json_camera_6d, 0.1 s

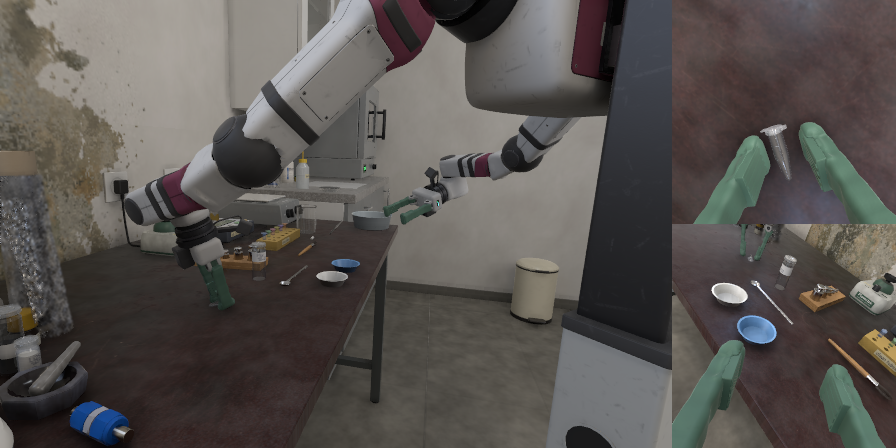R 164 -27 1038, -85 39 -36, -48 -28 83, 60. L -215 136 721, 21 91 36, 62 16 -77, 26. Camera 293, 3 -98 -19
{"right": {"position": [0.164, -0.027, 1.038], "rotation": [-0.222, -0.874, -0.431, -0.485, -0.285, 0.827], "gripper": 0.060}, "left": {"position": [-0.215, 0.136, 0.721], "rotation": [0.757, -0.387, 0.526, 0.618, 0.164, -0.769], "gripper": 0.026}}

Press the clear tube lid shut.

{"right": {"position": [0.163, -0.027, 1.039], "rotation": [-0.223, -0.875, -0.430, -0.484, -0.284, 0.828], "gripper": 0.060}, "left": {"position": [-0.216, 0.129, 0.721], "rotation": [0.757, -0.388, 0.526, 0.618, 0.163, -0.769], "gripper": 0.045}}
